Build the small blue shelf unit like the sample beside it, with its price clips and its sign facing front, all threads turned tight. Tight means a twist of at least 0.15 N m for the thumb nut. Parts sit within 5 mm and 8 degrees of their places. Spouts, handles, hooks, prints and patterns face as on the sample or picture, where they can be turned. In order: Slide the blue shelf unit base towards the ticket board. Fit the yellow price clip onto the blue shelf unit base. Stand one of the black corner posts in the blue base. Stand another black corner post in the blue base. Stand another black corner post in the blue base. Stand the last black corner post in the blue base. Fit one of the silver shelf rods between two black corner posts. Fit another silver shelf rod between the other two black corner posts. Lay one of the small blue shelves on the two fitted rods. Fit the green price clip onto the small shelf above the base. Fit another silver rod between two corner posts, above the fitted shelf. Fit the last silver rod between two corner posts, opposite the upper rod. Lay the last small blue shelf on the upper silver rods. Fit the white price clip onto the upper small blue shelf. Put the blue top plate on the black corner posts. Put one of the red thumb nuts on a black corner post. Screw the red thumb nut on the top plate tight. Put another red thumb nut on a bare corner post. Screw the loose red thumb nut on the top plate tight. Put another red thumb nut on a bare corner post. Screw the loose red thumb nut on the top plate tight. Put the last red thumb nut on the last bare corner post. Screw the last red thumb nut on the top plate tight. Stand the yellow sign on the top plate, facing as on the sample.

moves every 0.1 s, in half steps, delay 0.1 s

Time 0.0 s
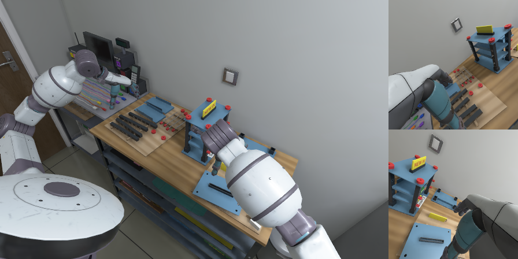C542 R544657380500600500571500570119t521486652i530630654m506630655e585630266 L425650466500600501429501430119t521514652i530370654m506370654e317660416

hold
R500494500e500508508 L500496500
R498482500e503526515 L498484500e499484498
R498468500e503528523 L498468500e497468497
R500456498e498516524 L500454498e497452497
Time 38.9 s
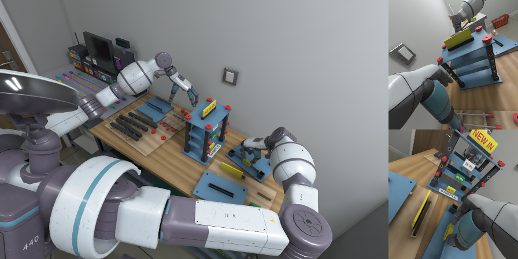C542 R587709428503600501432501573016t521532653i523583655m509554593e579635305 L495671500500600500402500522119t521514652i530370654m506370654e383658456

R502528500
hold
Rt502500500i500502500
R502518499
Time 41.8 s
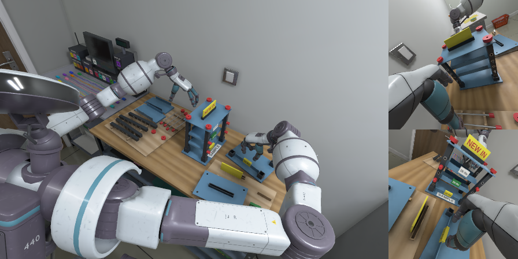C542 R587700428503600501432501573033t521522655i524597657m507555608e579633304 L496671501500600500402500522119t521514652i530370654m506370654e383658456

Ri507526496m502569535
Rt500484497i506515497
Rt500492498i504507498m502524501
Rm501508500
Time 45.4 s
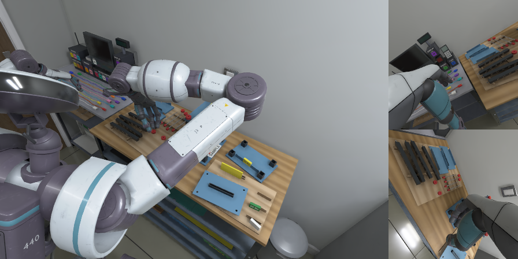C542 R463654425529585456535533588032t521532653i533584654m509584654e548587386 L337662494500600500453500411119t521514652i530370654m506370654e251645395

R450510544517510490500 L428496499500482502500e466354428
R454512547517510490500 L430496500500484500500e479366433
R453514548517510490500 L429496497500484500500e488388438
R448522562514510491500 L425494496502482499500e495410443
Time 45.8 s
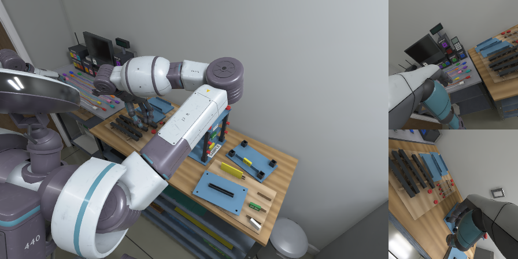C542 R453657435533587464545519587032t521532653i533584654m509584654e533581399 L322662493500600500465499406119t521514652i530370654m506370654e243618380

R444534577514508491500 L429496495500484500500e499428452
R448542586513508491500 L455496499500490500500
R454548590510506494500
R464552592507504496500e437528547 L501502502
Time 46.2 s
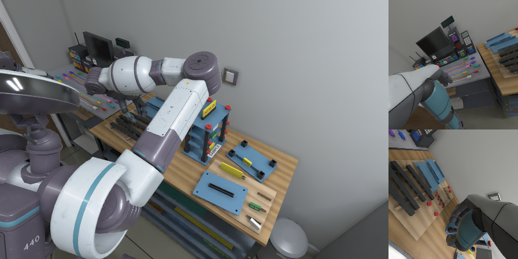C542 R441664452537588470552508585032t521532653i533584654m509584654e516582412 L310661492500600500474500403119t521514652i530370654m506370654e243603370

R470554591e443534542
R472554590504500499500e448536537
R477558589e453542534
R478558591e451542532
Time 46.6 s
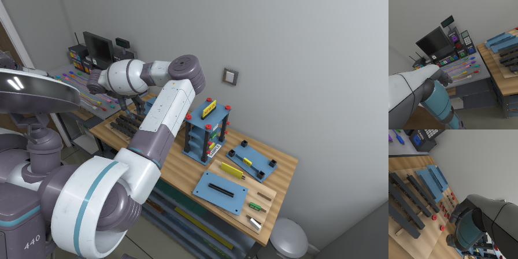C542 R435675471538588471554505584032t521532653i533584654m509584654e503590422 L310661493499600500474500403119t521514652i530370654m506370654e243603370

R480560592e452544530
R480560592
R480558592
R481564590
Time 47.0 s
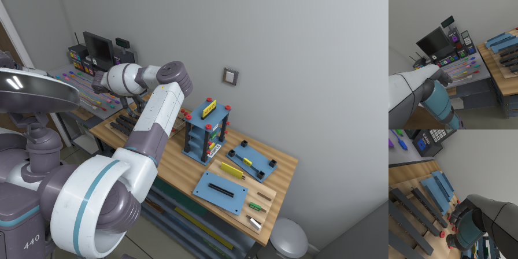C542 R430688491538588471554505584032t521532653i533584654m509584654e491599428 L310661493499600500474500403119t521514652i530370654m506370654e243603370

R482564584e443550521
R487564565e459558517
R491556545e481570512
R497536522e497550505
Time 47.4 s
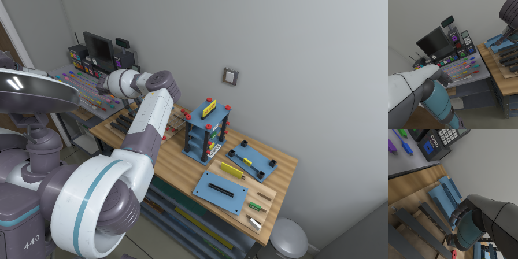C542 R426701507538588471554505584032t521532653i533584654m509584654e479611433 L310661493500600500474500403119t521514652i530370654m506370654e243603370

Re504520501
R502500499
hold
hold
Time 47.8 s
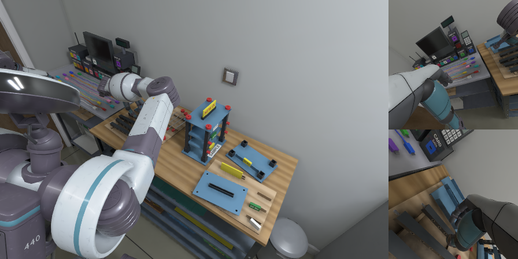C542 R426704508538588472553504585032t521532653i533584654m509584654e479618434 L310661493500600500474500403119t521514652i530370654m506370654e243603370

hold
hold
hold
hold
R501518502502500500500e504522501
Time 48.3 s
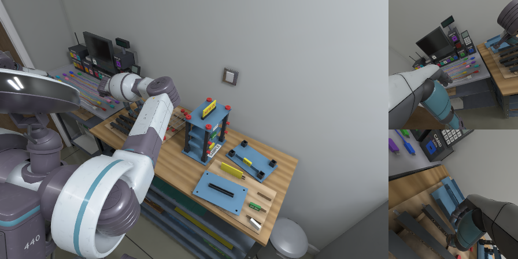C542 R426704508538588472553504585032t521532653i533584654m509584654e479618434 L310661493500600500474500403119t521514652i530370654m506370654e243603370

R503534503e504532501
R504540501e504538501
R501528502e502532500
R500528498
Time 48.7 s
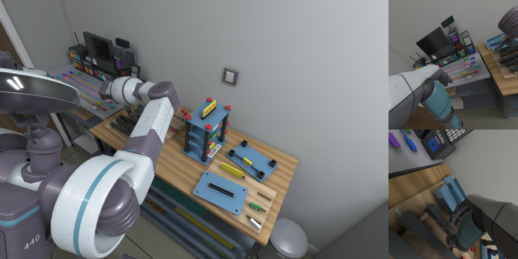C542 R426710509538588473553504585032t521532653i533584654m509584654e479623434 L310661493500600500474500403119t521514652i530370654m506370654e243603370

R500522500
hold
R500506500
hold
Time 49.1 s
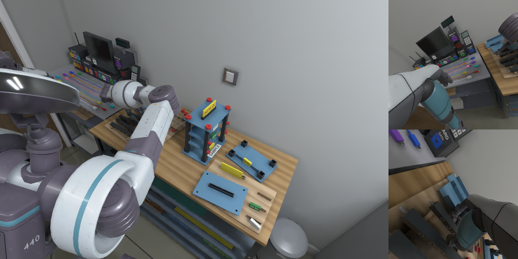C542 R426714509538588473553503585031t521532653i533584654m509584654e479628434 L310661493500600500474500403119t521514652i530370654m506370654e243603370

hold
Rt500501500m500499500
Rt500504500i500496500m500495500
hold
Rt500504500m500495500
Rt500503500i500496500m500495500
Rt500503500i500496500m500495500
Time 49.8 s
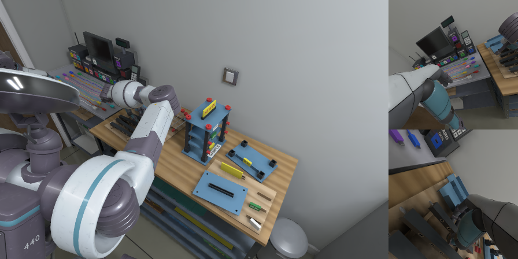C542 R426714509538588473553503585024t521536653i533580654m509579654e479628434 L310661493500600500474500403119t521514652i530370654m506370654e243603370

Rt500503500m500495500
Rt500503500i500496500m500495500
Rt500499500i500496500m500500499
Ri500496500m500501499
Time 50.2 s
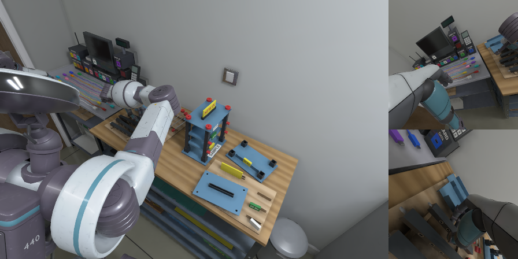C542 R426714509538588473553503585017t522538653i533576654m509575655e479628434 L310661493500600500474500403119t521514652i530370654m506370654e243603370

Rt500503499i500500499m500497499
Rt501510498i500499499m499494499
Rt501516496i499497498m499492498
Ri499495498
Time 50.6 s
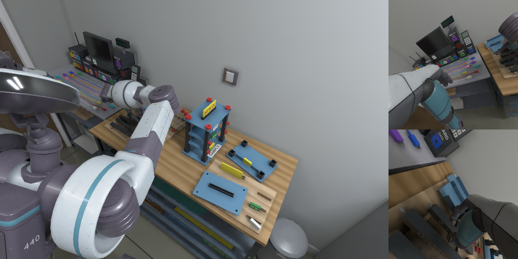C542 R426714509538588473553503585016t522537653i533575654m509574654e479628434 L310661493500600500474500403119t521514652i530370654m506370654e243603370

Rm500493497
R500492500i499494499
R500484500
R500474500
